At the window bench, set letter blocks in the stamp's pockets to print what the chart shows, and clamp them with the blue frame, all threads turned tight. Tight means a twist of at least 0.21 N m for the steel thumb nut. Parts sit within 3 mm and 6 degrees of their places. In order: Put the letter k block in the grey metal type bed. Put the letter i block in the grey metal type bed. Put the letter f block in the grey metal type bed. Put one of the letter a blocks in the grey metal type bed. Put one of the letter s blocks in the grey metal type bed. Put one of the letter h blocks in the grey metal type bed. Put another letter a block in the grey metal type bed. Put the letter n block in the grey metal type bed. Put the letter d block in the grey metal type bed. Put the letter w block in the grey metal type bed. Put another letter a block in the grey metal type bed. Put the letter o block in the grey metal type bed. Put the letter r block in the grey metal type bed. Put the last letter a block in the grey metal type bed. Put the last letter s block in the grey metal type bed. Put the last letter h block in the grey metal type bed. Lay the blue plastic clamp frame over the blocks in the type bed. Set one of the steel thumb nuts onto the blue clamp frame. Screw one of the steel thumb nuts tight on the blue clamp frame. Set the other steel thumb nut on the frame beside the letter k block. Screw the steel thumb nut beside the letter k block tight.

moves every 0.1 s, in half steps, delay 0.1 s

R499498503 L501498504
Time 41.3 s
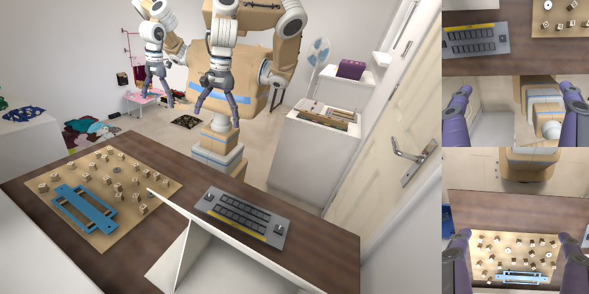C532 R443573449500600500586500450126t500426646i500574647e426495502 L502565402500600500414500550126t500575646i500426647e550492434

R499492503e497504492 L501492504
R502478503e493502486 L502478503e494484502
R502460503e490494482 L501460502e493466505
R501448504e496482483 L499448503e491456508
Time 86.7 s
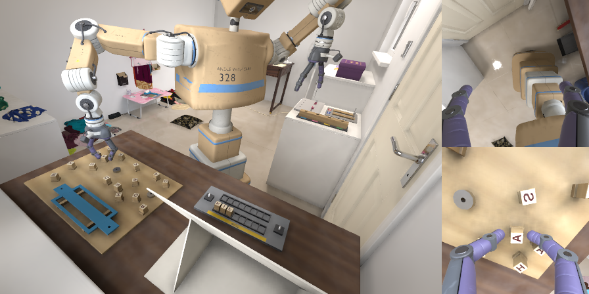C532 R394627421500600500401500511030t500478646i500524647e384524462 L596549461500600500416500446126t500575646i500426647e618472512

Rt500506500i500495500
Rt500506500i500495500
Rt500506500i500495500
Rt500506500i500495500
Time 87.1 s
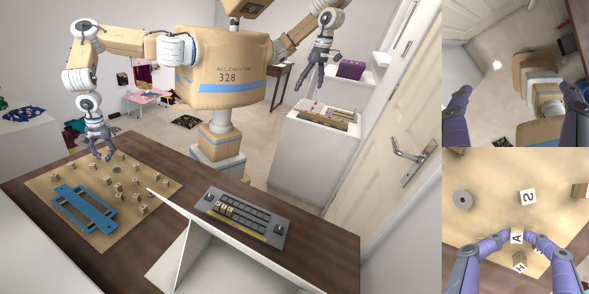C532 R394628421500600500401500511017t500485646i500518647e384524462 L596549461500600500416500446126t500575646i500426647e618472512

R499496503t500506497i500492497
Rt500517491i500475488
Rt500526484i500461476
Rt500529482i500458472
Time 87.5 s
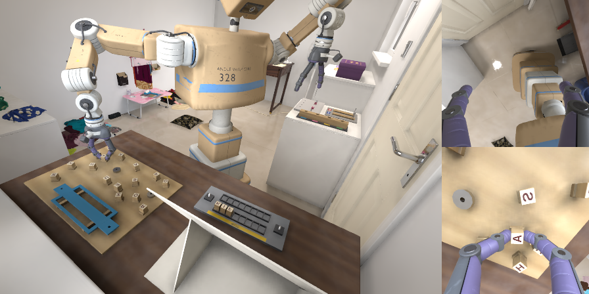C532 R393627421500600500401500511011t500488645i500516646e384524462 L596549461500600500416500446126t500575646i500426647e618472512

Ri500457472
Rt500528483
hold
Rt500527484
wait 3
R499490503
R499478503
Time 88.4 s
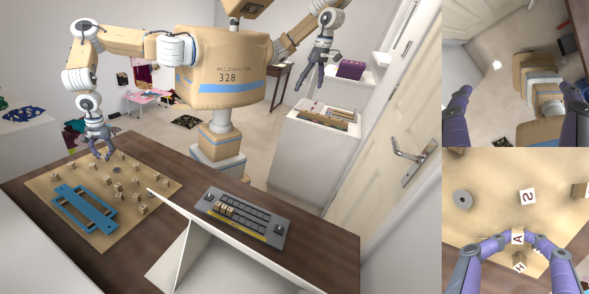C532 R393627421500600500401500511011t500489645i500516646e384524462 L596549461500600500416500446126t500575646i500426647e618472512

R506464501498502501500
R517450493498508501500
R539454483500516500500
R566472472502528499500e497502456
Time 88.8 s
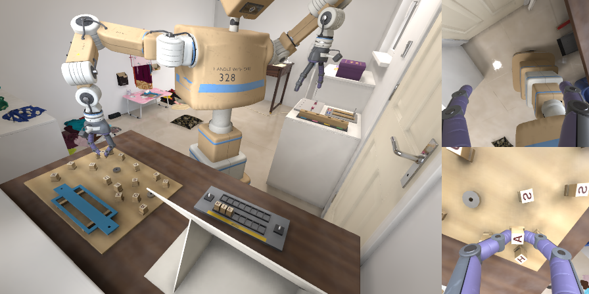C532 R395621420500600500401500513011t500489645i500516646e384520463 L596549461500600500416500446126t500575646i500426647e618472512

R594488460500540500500e498516422
R614494451500548500500e503526391
R624494444500552500500e518520362
R630496443500556500500e537520344
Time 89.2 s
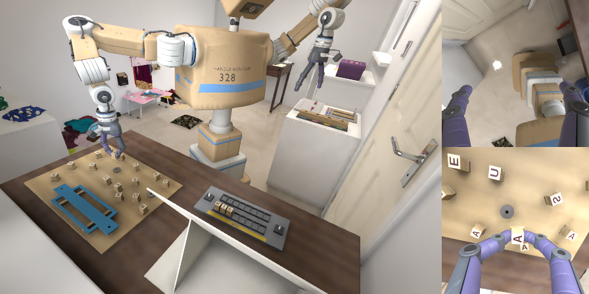C532 R415617410500600500409500542011t500489645i500516646e385523441 L596549461500600500416500446126t500575646i500426647e618472512

R630498446502556499500
R628498447501556497500
R627498445499554498500
R628496447499554498500
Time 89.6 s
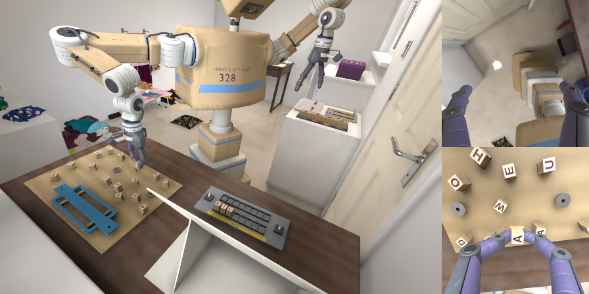C532 R442618398500600500432500574011t500489645i500516646e399530411 L596549461500600500416500446126t500575646i500426647e618472512

R630496446500556500500e616516390
R628498447500556500500e628498403
R629496444498554501500e635478418
R628496447498554501500e639464434
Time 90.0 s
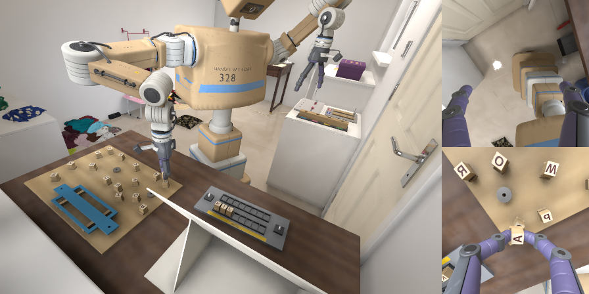C532 R469618386500600501466499594011t500489645i500516646e424530390 L596549461500600500416500446126t500575646i500426647e618472512

R624494444497554499500e635460454 Le502500496
R628496442497556499500e637476467
R627496445499554498500e633494482
R628496447499554498500e636504494
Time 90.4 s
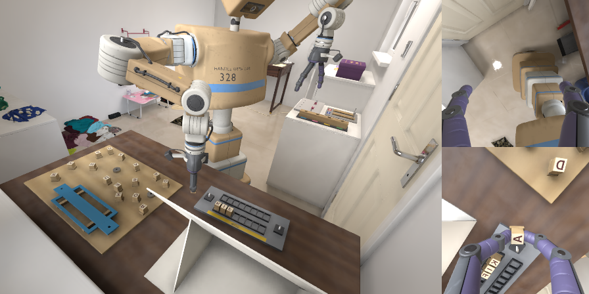C532 R495618373499600501504499600011t500489645i500516646e452525382 L596549461500600500416500446126t500575646i500426647e618472512

R622496448499552498500e637500509
R608502456497546499500e630506520
R585502464496534498500e603514524
R557506478496524498500
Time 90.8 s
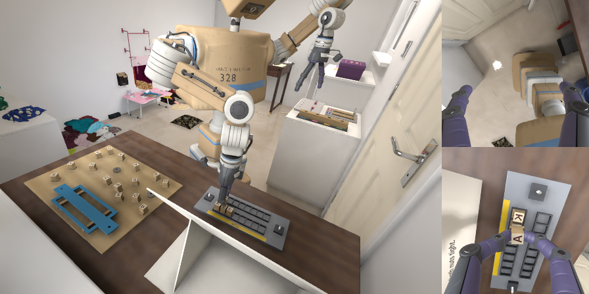C532 R519618362499600501538499592011t500489645i500516646e478526385 L596549461500600500416500446126t500575646i500426647e618472512

R528506488499514498500
R509502496
hold
hold
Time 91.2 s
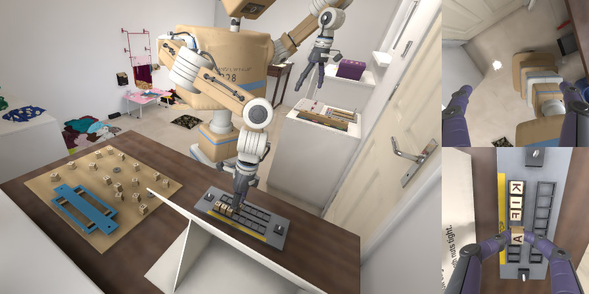C532 R525619360500600501546499589011t500489645i500516646e483528387 L596549461500600500416500446126t500575646i500426647e618472512

hold
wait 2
R493498505498500501500
hold
R495498503
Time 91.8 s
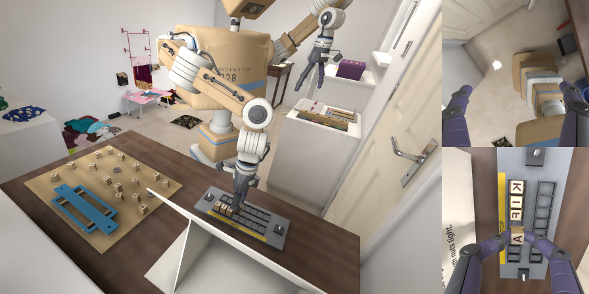C532 R524619360500600500546500589011t500489645i500516646e483528387 L596549461500600500416500446126t500575646i500426647e618472512

Rt500527485i500457471
hold
hold
R497506502506500498500
R494518499511500498500
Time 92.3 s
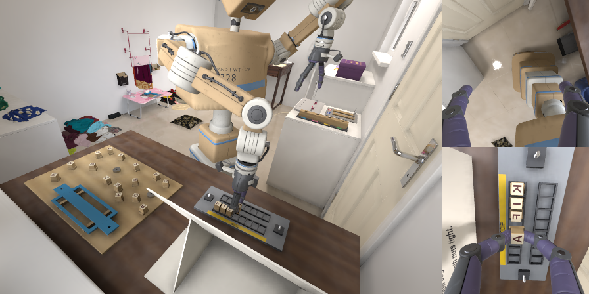C532 R524619360500600500546500589011t500489645i500516646e482528387 L596549461500600500416500446126t500575646i500426647e618472512

R496524498
R498522501
R498518504
R498512504
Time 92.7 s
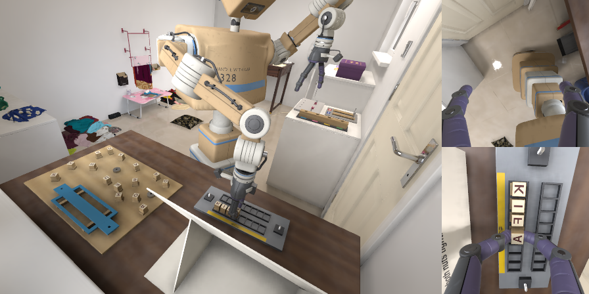C532 R524625359501600505546496589011t500489645i500516646e485532388 L596549461500600500416500446126t500575646i500426647e618472512

R498506504
R498506504
R499506503
R498504501
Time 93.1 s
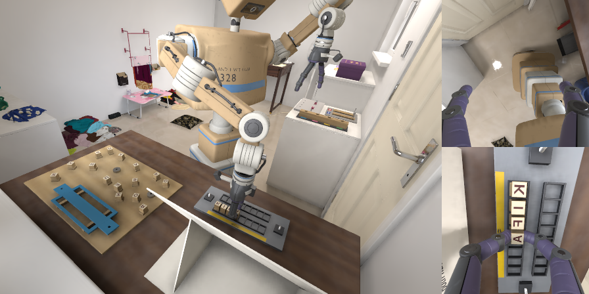C532 R524627359501600504546496589011t500489645i500516646e485533388 L596549461500600500416500446126t500575646i500426647e618472512

R497500502
hold
R498498504
hold
Rt500522488i500463478
Rt500509496i500484494
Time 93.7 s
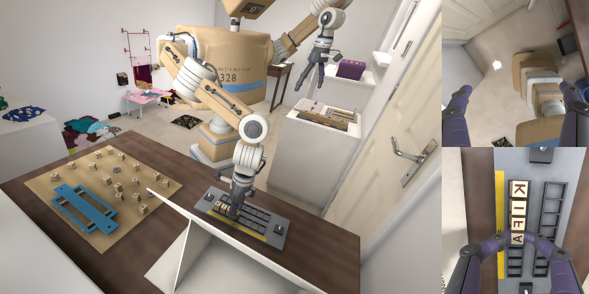C532 R524627359501600504546496589012t500488645i500517646e485534388 L596549461500600500416500446126t500575646i500426647e618472512

Rt500499500i500501500
Rt500497500i500503500
Rt500496500i500504500
Rt500486500i500511500
R498494504t500487500
R498486504497500502500t500491500i500505500
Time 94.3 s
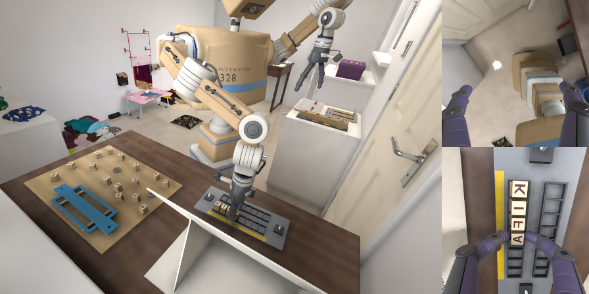C532 R524627359501600504546496589030t500478645i500525646e485534388 L596549461500600500416500446126t500575646i500426647e618472512

R495476503492502503500
R483468507492504503500t500500501
R463462513497506502500
R434472523500512500500
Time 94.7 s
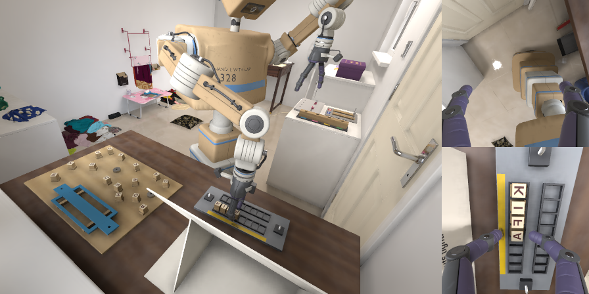C532 R522623360499600500548500588038t500472646i500528646e479529386 L596549461500600500416500446126t500575646i500426647e618472512

R405484531502520499500
R384496535502524499500
R367498540503526501500
R361500541501528502500
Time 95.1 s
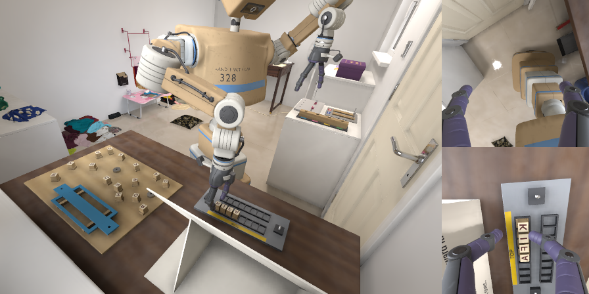C532 R502620366500600500559500580038t500473646i500527646e453528382 L596549461500600500416500446126t500575646i500426647e618472512

R361498544501528502500
R362498543503528501500e372500532
R362498543503528501500e371494549
R365498543503528501500e380498558
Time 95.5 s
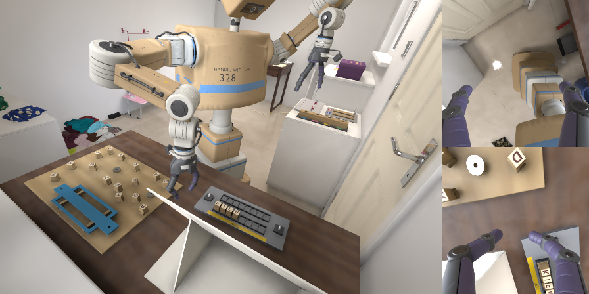C532 R477620373500600500572501569038t500473646i500527646e431528387 L596549461500600500416500446126t500575646i500426647e618472512

R366498541501526502500
R365500543501526502500
R366496541500528500500
R368496541500528500500
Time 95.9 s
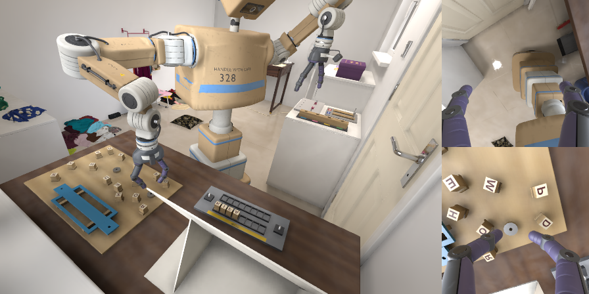C532 R446620383500600500586500552038t500473646i500527646e401530408 L596549461500600500416500446126t500575646i500426647e618472512

R367498542500528500500
R365498543501528502500e437494610
R368498541501528502500e458470599
R366496541499526503500e470464588
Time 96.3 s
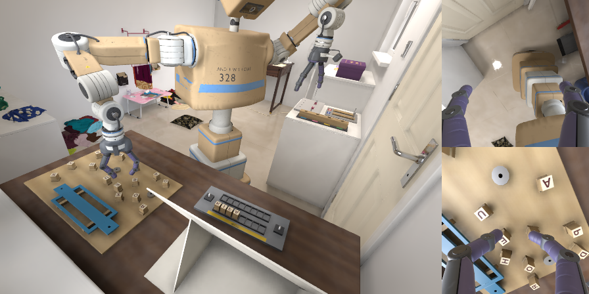C532 R422620391501600501593499536038t500473646i500527646e389530427 L596549461500600500416500446126t500575646i500426647e618472512

R367496540498526501500
R367496540498528501500
R366498541499528503500
R379498539499524503500
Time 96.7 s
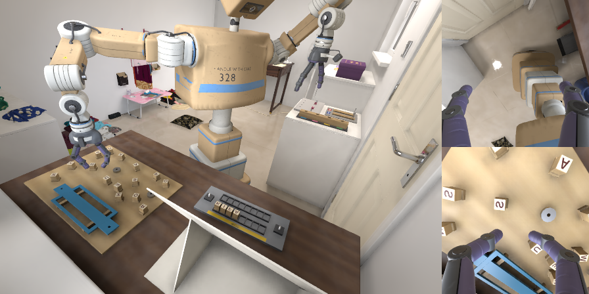C532 R394620399501600500599499517038t500473646i500527646e384524444 L596549461500600500416500446126t500575646i500426647e618472512

R394500533498522501500e498498526
R422502524498516501500e499506513
R452504515499510503500
R477502509
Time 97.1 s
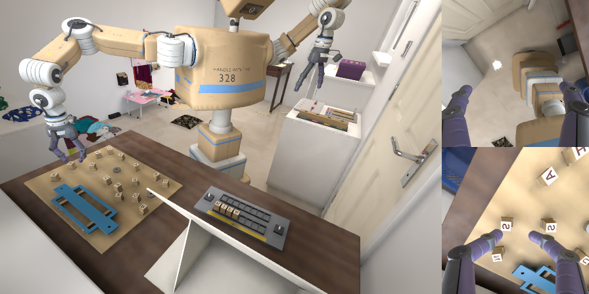C532 R372621406501600500600499501038t500473646i500527646e384523450 L596549461500600500416500446126t500575646i500426647e618472512

R493500505
hold
hold
hold
